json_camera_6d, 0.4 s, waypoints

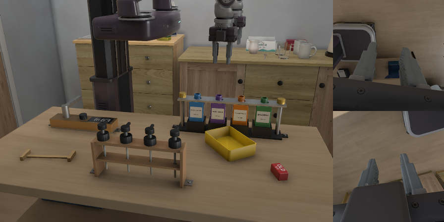R 208 -191 1127, 2 92 39, -92 -14 36, 39. L 345 -356 1531, 2 93 38, 89 15 -42, 39. Base. Camera 453, -2 -93 -38
{"right": {"position": [0.208, -0.191, 1.127], "rotation": [-0.385, 0.361, -0.849, -0.923, -0.135, 0.361], "gripper": 0.039}, "left": {"position": [0.345, -0.356, 1.531], "rotation": [0.446, -0.344, 0.826, 0.895, 0.153, -0.419], "gripper": 0.039}, "base": [0.000, 0.000, 0.000]}

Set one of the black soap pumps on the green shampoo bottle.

{"right": {"position": [0.145, -0.131, 0.983], "rotation": [-0.254, 0.373, -0.892, -0.967, -0.088, 0.239], "gripper": 0.039}, "left": {"position": [0.345, -0.357, 1.531], "rotation": [0.446, -0.346, 0.826, 0.895, 0.152, -0.419], "gripper": 0.039}, "base": [0.000, 0.000, 0.000]}
